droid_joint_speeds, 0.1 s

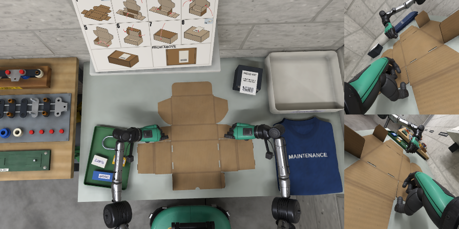R joints 72 30 -32 60 91 -90 -68, 632 -181 23, 1 20 -98, 10 97 20, 17, tips 17 25 107, 17 70 107, 6 43 75, -10 40 66, -22 39 60. L joints 72 28 -30 59 89 -91 -69, 635 177 25, 1 -20 -98, -9 98 -20, 17, tips 17 -25 106, 17 -69 107, 6 -44 74, -10 -40 66, -22 -39 60. Torso joints 155. Base. Camera 510 113 1211, 20 -1 -98, -3 -100 0

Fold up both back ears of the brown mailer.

[0.05, -0.03, -0.02, -0.08, -0.04, 0.00, -0.02, 0.82, 0.000, 0.000, 0.000, 0.000, 0.000, 0.000, 0.000, 0.000, 0.000, 0.000, 0.000, 0.000, 0.000, 0.000, 0.000, 0.06, -0.05, -0.01, -0.13, -0.02, 0.00, -0.06, 0.82, 0.000, 0.000, 0.000, 0.000, 0.000, 0.000, 0.000, 0.000, 0.000, 0.000, 0.000, 0.000, 0.000, 0.000, 0.000, 0.000, 0.000, 0.000, 0.00]
